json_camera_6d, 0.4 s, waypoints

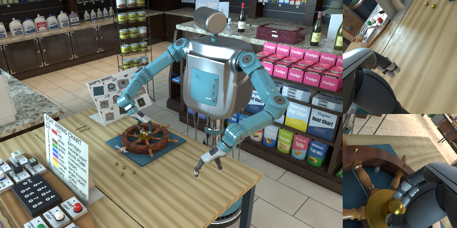R -153 105 1780, 3 88 47, 92 16 -36, 24, tips 14 27 124, 22 67 125, 4 66 125. L 168 261 1362, 3 88 47, 97 -13 20, 96, tips 15 11 123, 21 -104 125, 4 -104 125. Base. Camera 991, -3 -88 -47
{"right": {"position": [-0.153, 0.105, 1.780], "rotation": [0.390, -0.440, 0.809, 0.921, 0.161, -0.356], "gripper": 0.024, "thumb": [0.014, 0.027, 0.124], "index": [0.022, 0.067, 0.125], "middle": [0.004, 0.066, 0.125]}, "left": {"position": [0.168, 0.261, 1.362], "rotation": [-0.242, -0.447, 0.861, 0.970, -0.135, 0.202], "gripper": 0.096, "thumb": [0.015, 0.011, 0.123], "index": [0.021, -0.104, 0.125], "middle": [0.004, -0.104, 0.125]}, "base": [0.000, 0.000, 0.000]}

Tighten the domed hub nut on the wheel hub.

{"right": {"position": [-0.152, 0.106, 1.780], "rotation": [0.955, -0.162, 0.250, 0.297, 0.439, -0.848], "gripper": 0.009, "thumb": [0.017, 0.044, 0.119], "index": [0.021, 0.057, 0.122], "middle": [0.004, 0.061, 0.123]}, "left": {"position": [0.168, 0.262, 1.362], "rotation": [-0.242, -0.447, 0.861, 0.970, -0.135, 0.202], "gripper": 0.096, "thumb": [0.015, 0.011, 0.123], "index": [0.021, -0.104, 0.125], "middle": [0.004, -0.105, 0.125]}, "base": [0.000, 0.000, 0.000]}
